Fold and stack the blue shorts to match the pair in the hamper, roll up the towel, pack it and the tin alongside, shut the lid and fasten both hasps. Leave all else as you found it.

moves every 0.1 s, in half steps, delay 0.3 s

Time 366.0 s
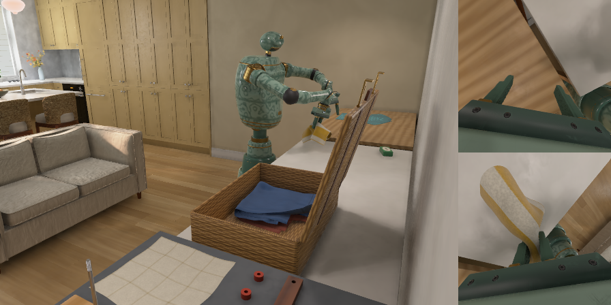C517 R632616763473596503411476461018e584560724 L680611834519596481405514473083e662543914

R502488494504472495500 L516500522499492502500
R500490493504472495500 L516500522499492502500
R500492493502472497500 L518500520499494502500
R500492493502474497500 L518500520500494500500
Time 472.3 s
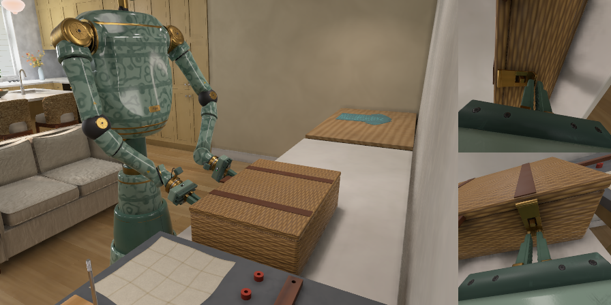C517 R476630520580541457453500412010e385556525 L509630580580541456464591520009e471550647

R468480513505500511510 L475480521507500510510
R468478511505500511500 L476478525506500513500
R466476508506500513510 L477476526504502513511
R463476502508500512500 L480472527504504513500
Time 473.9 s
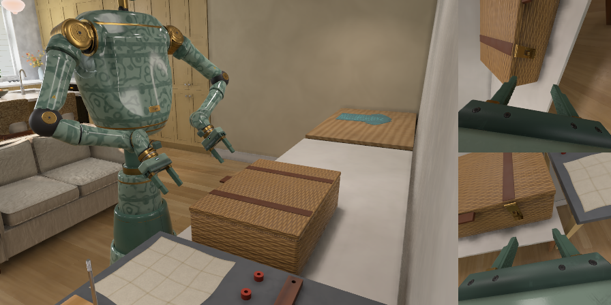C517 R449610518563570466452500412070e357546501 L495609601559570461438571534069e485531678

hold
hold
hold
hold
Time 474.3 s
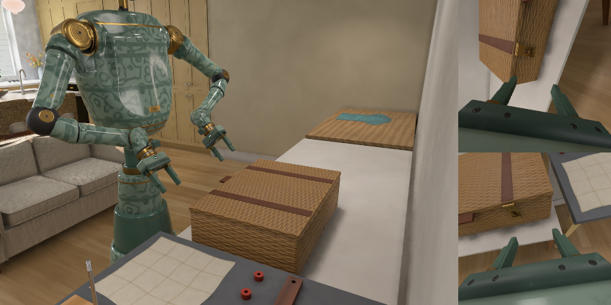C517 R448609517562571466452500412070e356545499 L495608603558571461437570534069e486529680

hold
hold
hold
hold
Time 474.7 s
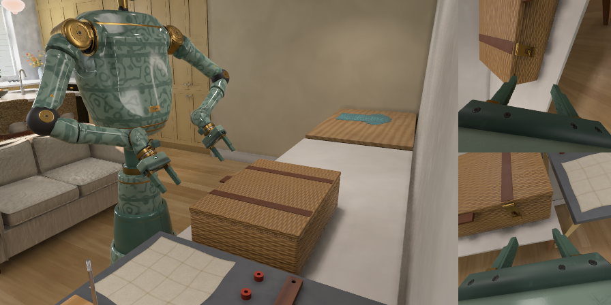C517 R448609517562571466452500412070e356545499 L495608603558571461437570534069e486529680

hold
hold
hold
hold
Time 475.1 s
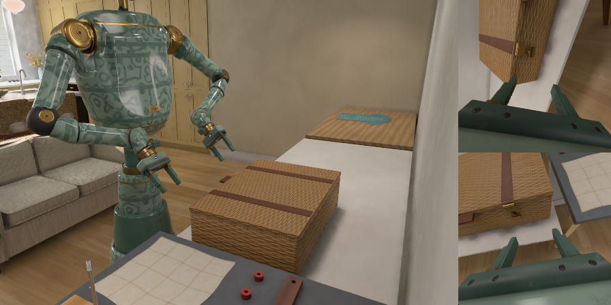C517 R448609517562571466452500412070e356545500 L495608603558571461437570534069e486529680

done
